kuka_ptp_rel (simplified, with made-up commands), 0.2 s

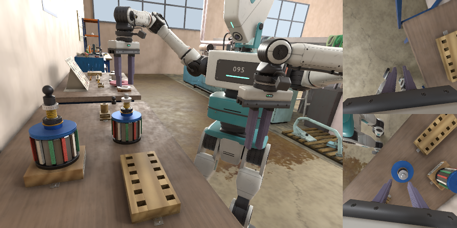R joints -20 134 23 91 -50 87 109, 436 -393 252, 0 0 -100, 100 -5 0, 55. L joints 108 34 -96 94 -75 93 -85, 476 154 157, 0 0 -100, 59 -80 0, 22. Torso joints 341. Base. Camera 1049 208 419, -81 -48 -33, -53 85 6

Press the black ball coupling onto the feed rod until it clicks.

R: PTP_REL {A1 5.28, A2 -4.43, A3 -4.98, A4 2.80, A5 -2.83, A6 0.53, A7 -2.12}
R: GRIP(58.3)
L: PTP_REL {A1 0.06, A2 -0.14, A3 0.01, A4 0.04, A5 0.02, A6 0.04, A7 0.17}
